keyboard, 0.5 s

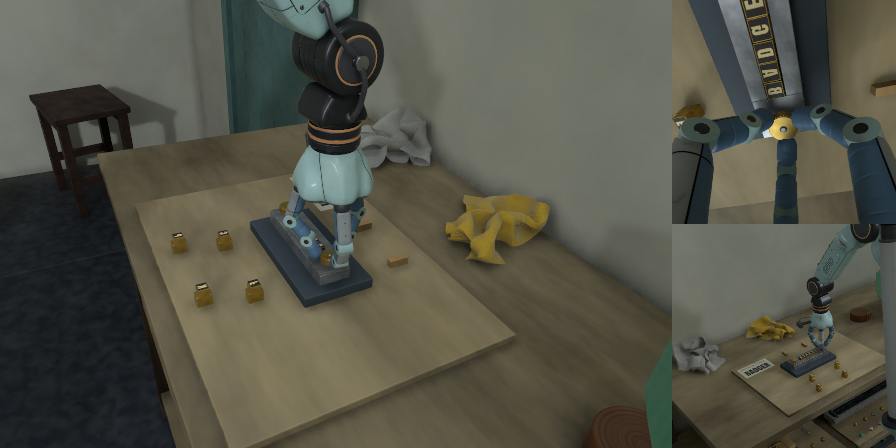R 11 384 539, 1 100 0, 97 -1 -23, 20, tips 0 -19 146, 16 7 145, -14 11 145. Base. Camera 449, 3 53 84, 100 -5 0

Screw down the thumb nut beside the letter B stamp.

> z9 thumb 0 -7 1 index 9 4 3 middle -8 5 3
